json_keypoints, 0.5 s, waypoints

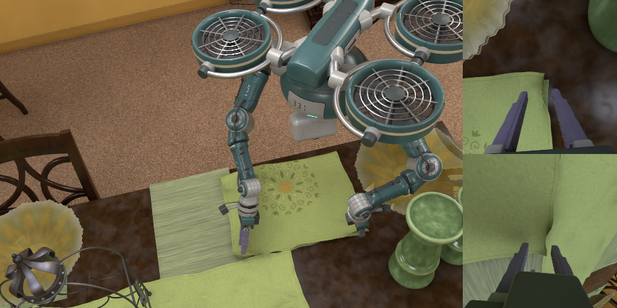R 495 -38 46, 50 10 -86, 62 65 44, 38. L 233 263 43, -21 0 -98, 73 67 -15, 40. Camera 976 459 1510, -43 -41 -80, -56 82 -12
{"right": {"points": [435.1, -50.0, 148.8, 477.5, -56.9, 33.1, 513.4, -19.7, 58.3]}, "left": {"points": [257.6, 262.2, 160.6, 254.9, 282.9, 38.6, 211.0, 242.3, 47.7]}}

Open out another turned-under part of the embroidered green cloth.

{"right": {"points": [436.0, -49.3, 174.6, 477.7, -57.1, 58.4, 514.9, -18.5, 84.5]}, "left": {"points": [258.9, 262.4, 186.3, 256.1, 283.1, 64.3, 212.2, 242.6, 73.4]}}
